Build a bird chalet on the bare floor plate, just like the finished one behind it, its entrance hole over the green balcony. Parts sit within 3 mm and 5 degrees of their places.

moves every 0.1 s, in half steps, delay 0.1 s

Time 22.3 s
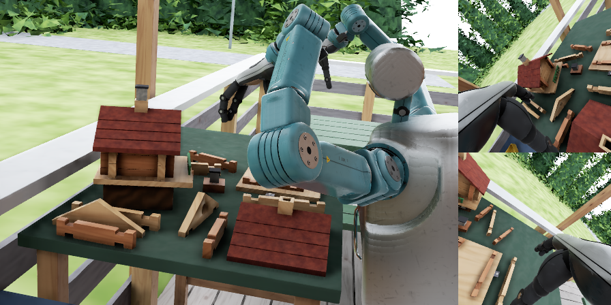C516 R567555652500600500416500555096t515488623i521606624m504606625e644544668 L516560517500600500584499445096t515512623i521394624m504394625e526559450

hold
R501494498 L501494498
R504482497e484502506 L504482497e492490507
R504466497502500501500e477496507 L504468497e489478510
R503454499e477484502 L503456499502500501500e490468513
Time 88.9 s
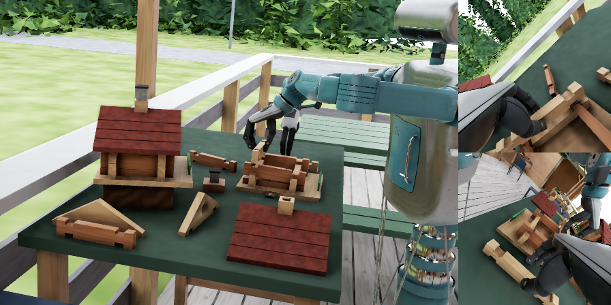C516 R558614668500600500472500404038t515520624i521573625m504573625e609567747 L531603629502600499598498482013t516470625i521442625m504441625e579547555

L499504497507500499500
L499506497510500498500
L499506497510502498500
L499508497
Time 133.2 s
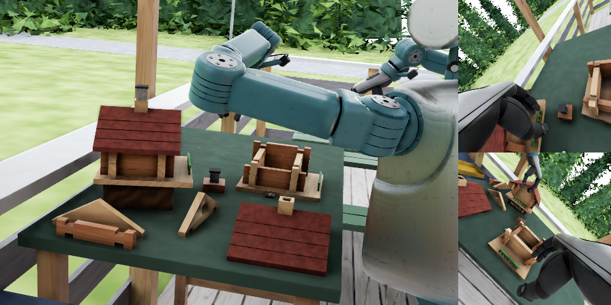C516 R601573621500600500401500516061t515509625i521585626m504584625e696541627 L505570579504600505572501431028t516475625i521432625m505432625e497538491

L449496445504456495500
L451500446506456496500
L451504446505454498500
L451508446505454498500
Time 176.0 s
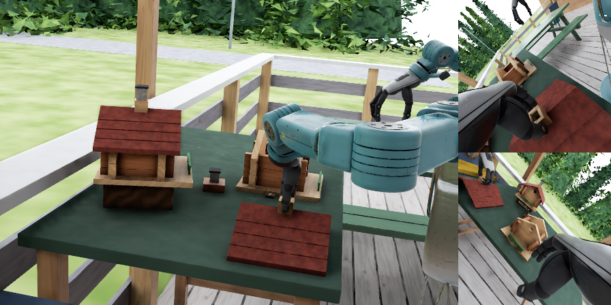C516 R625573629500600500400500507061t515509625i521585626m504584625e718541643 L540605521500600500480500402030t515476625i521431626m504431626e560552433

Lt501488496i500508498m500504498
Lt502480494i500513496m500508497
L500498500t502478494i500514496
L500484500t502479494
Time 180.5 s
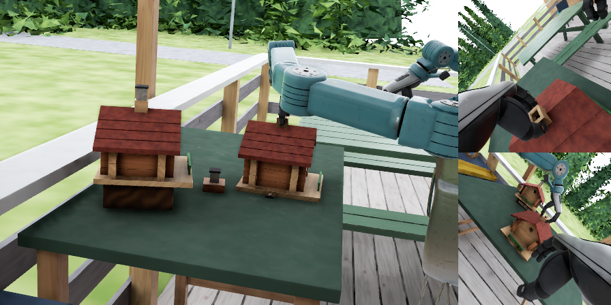C516 R625573629500600500400500507061t515509625i521585626m504584625e718541643 L546581625500600500479500402027t515474624i521432625m504432625e543545532

L500508500
L500508500
L501508498
L501508498
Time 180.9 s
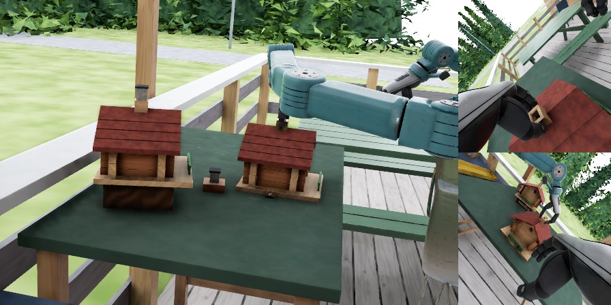C516 R625573629500600500400500507061t515509625i521585626m504584625e718541643 L546583625500600500479500402027t515474624i521432625m504432625e543546532

L498508499
hold
hold
hold
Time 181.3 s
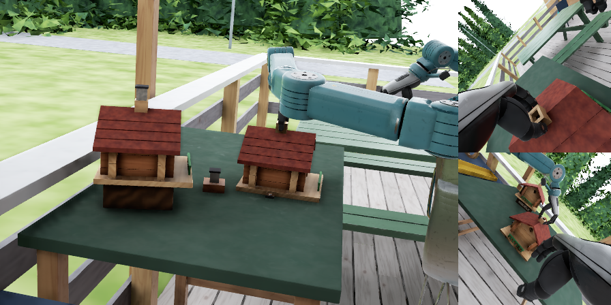C516 R625573629500600500400500507061t515509625i521585626m504584625e718541643 L546584625500600500479500402027t515474624i521432625m504432625e543547532

Lt501490498i499507498m500504499
Lt500499500i500501500m500501500
L500498500t500501500i500499500m500499500
L500494500t500501500i500498500m500498500
L500482500t500502500i500498500m500498500
L498470499t500499500i500501500m500501500
L486458491t500505500i500496500m500495500e501474498
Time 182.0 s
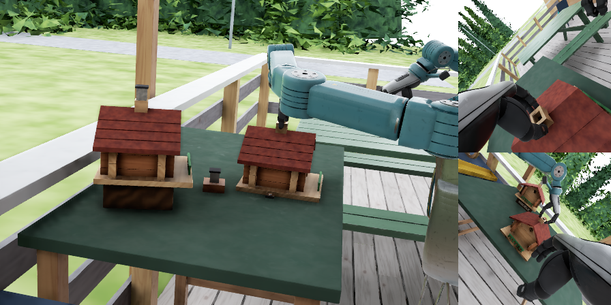C516 R625573629500600500400500507061t515509625i521585626m504584625e718541643 L545582625500600500479500402032t515477625i521430625m504430625e543546532

L467452482500496500500t500508500i500492500m500491500e496470489
L439462469500492500500m500492500
L419480461500490500500m500496500
L410494457500488500500
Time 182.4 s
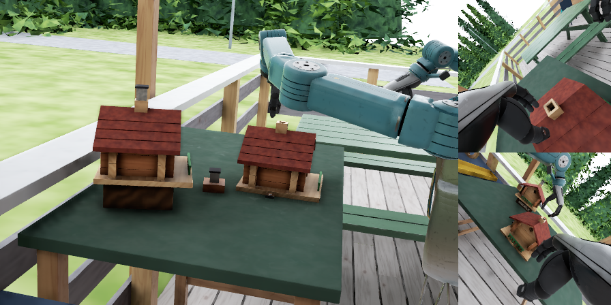C516 R625573629500600500400500507061t515509625i521585626m504584625e718541643 L536573620500600500483500401046t515484625i521423625m504422625e542541529

L411504455500488500500
L412518456500490500500
L415532460500490500500
L422548463500490500500e490516480
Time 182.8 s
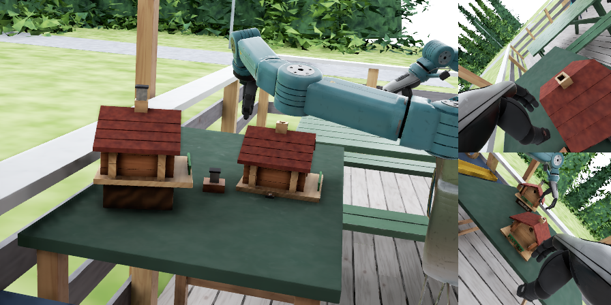C516 R625573629500600501400500507061t515509625i521585626m504584625e718541643 L517575611500600500491500400048t515484625i521422625m504422625e539543524

L431560467500490500500
L446574474500492500500
L458584480499494502500
L473582487
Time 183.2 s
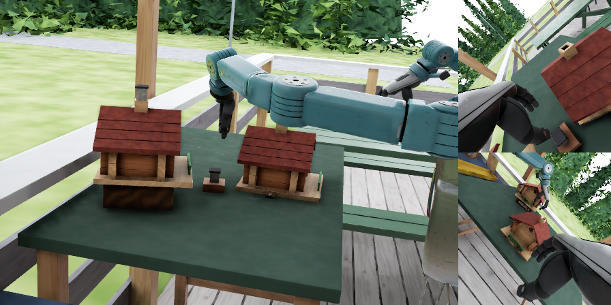C516 R625573629500600501400500507061t515509625i521585626m504584625e718541643 L503590604500600500498500400048t515484625i521422625m504422625e537549520

L484574492
L493560497
L498548499
L500532500
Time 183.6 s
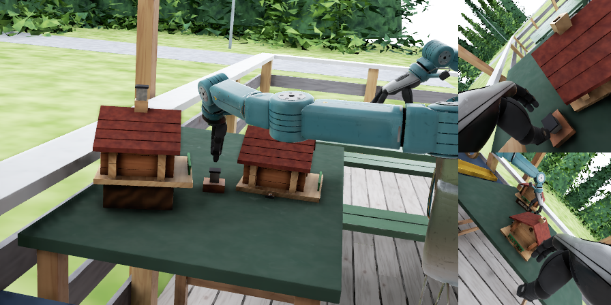C516 R625573629500600500400500507061t515509625i521585626m504584625e718541643 L500605602500600500498500400048t515484625i521422625m504422625e537557520

L500520500
hold
hold
hold
